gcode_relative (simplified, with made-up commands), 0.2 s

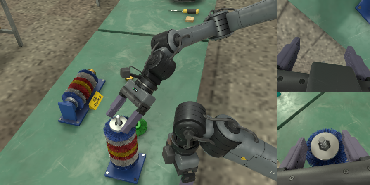R 657 -205 245, 74 31 -60, 39 -92 0, 73. L 536 -21 189, 12 0 -99, 0 -100 0, 94. Base. Camera 686 345 850, -13 -73 -67, -97 23 -6

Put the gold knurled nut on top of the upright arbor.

T1 G91 G1 X-17.0 Y-7.3 Z4.5
